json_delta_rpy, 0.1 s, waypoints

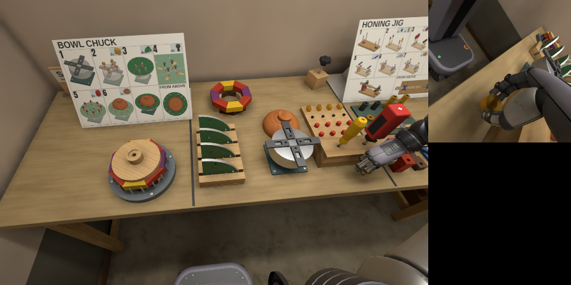R 368 -504 896, 1 0 -100, -13 99 0, 21, tips 13 21 104, 20 54 105, 5 56 105, -8 34 53. Base. Head -6 54. Camera 123 -11 1450, 58 -6 -81, -10 -100 0

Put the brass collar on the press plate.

{"arm": {"position": {"x": -0.6, "y": 0.6, "z": 61.7}, "rotation": {"roll": 0.0, "pitch": 0.5, "yaw": 0.1}, "grip": 0.09, "thumb": {"thumb_x": 0.8, "thumb_y": 16.0, "thumb_z": -4.3}, "index": {"index_x": -1.1, "index_y": -7.1, "index_z": -2.1}, "middle": {"middle_x": -0.4, "middle_y": -9.1, "middle_z": -3.0}, "ring": {"ring_x": 0.0, "ring_y": 0.0, "ring_z": -2.0}}, "base": {"forward": -0.4, "left": 0.0, "turn_left": 0.0}, "head": {"pan": 0.8, "tilt": -0.5}}
